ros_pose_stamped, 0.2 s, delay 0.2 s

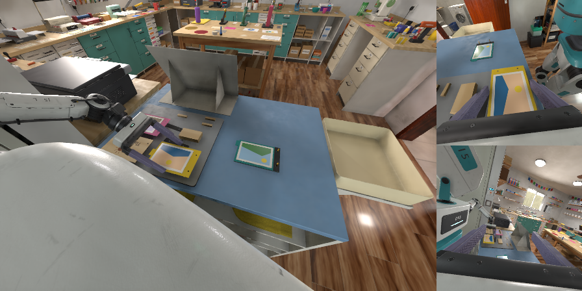R 425 -227 450, 2 100 -7, 99 0 16, 128. L 300 356 52, 22 -75 -62, -96 -29 0, 115. Base. Head 34 50. Camera 134 43 471, 54 36 -76, 55 -83 0
right_pose: {position: {x: 0.4252, y: -0.2272, z: 0.4503}, orientation: {x: -0.479, y: -0.552, z: -0.522, w: 0.439}}
right_gripper: {position: 0.1280}
left_pose: {position: {x: 0.2998, y: 0.3560, z: 0.0521}, orientation: {x: 0.722, y: -0.538, z: 0.350, w: 0.261}}
left_gripper: {position: 0.1150}
base: {forward: 0.0000, left: 0.0000, turn_left: 0.000}
head: {pan: 0.587, tilt: 0.868}

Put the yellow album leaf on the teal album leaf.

right_pose: {position: {x: 0.4252, y: -0.2275, z: 0.4502}, orientation: {x: -0.479, y: -0.552, z: -0.522, w: 0.439}}
left_pose: {position: {x: 0.3385, y: 0.3067, z: 0.0753}, orientation: {x: 0.721, y: -0.538, z: 0.350, w: 0.261}}
left_gripper: {position: 0.1071}
base: {forward: -0.0002, left: 0.0000, turn_left: 0.000}
head: {pan: 0.587, tilt: 0.867}
